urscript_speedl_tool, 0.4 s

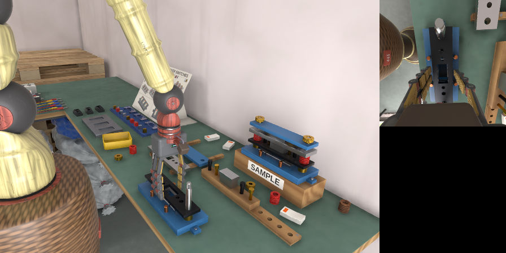R -51 504 734, 0 100 0, 83 0 56, 64. Base. Camera 570, 1 38 92, 100 -2 0

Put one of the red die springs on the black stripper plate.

speedl(in_tool([0.056, 0.004, -0.192, 0.00, 0.00, 0.00]), a=5)
rq_move(165)
set_base([0.000, 0.000, 0.000])
